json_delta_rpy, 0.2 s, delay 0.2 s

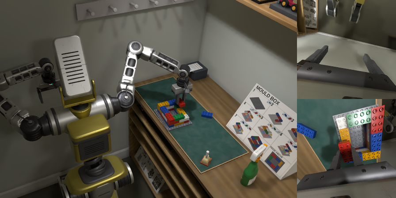R 82 -593 104, 0 0 -100, 5 100 0, 31. L 333 73 175, 0 0 -100, 0 100 0, 110. Base. Camera -1031 236 1216, 68 -38 -63, -46 -89 3

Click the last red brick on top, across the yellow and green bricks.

{"right": {"position": {"x": -0.5, "y": 0.3, "z": -1.9}, "grip": 0.19}}
